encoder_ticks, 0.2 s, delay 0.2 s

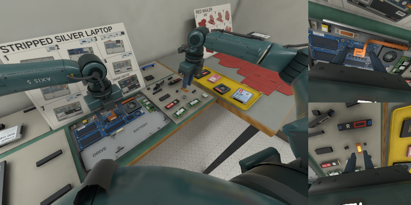R joints 88 58 -87 91 89 -92 13, 493 -334 44, 0 0 -100, 34 -94 0, 23. L joints 96 19 -101 97 -85 81 -85, 436 28 24, 0 0 -100, 32 -95 0, 67. Torso joints 254. Base. Head -20 46. Camera 105 -27 401, 66 -24 -72, -34 -94 0
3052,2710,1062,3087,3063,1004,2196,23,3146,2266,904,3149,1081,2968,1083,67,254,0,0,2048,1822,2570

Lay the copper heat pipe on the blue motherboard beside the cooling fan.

3028,2709,1056,3087,3048,1029,2189,23,3145,2269,903,3153,1077,2965,1084,82,254,0,0,2048,1822,2570
